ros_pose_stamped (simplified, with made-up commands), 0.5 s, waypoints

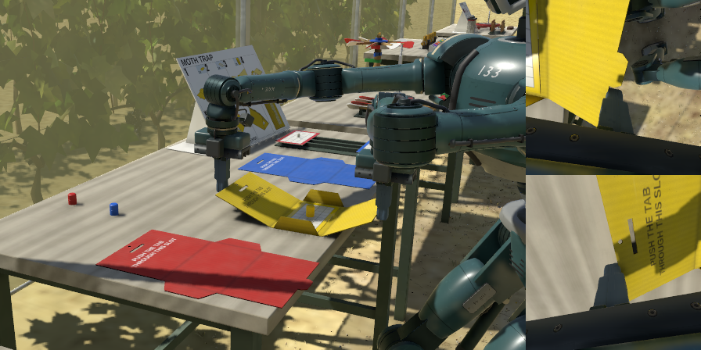R 592 -152 54, 0 -1 -100, -88 48 -1, 0. L 283 13 50, 0 -1 -100, -88 47 0, 0. Base. Camera 642 1180 503, -10 -95 -30, -100 10 2
right_pose: {position: {x: 0.5916, y: -0.1518, z: 0.0542}, orientation: {x: 0.511, y: -0.859, z: 0.005, w: 0.003}}
right_gripper: {position: 0.0000}
left_pose: {position: {x: 0.2826, y: 0.0134, z: 0.0501}, orientation: {x: 0.514, y: -0.858, z: 0.002, w: 0.004}}
left_gripper: {position: 0.0000}
base: {forward: 0.0000, left: 0.0000, turn_left: 0.000}

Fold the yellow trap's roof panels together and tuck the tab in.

right_pose: {position: {x: 0.5653, y: -0.1371, z: 0.1032}, orientation: {x: 0.511, y: -0.859, z: 0.002, w: 0.005}}
left_pose: {position: {x: 0.3164, y: -0.0039, z: 0.0929}, orientation: {x: 0.514, y: -0.851, z: 0.092, w: -0.054}}
base: {forward: 0.0001, left: 0.0001, turn_left: 0.000}
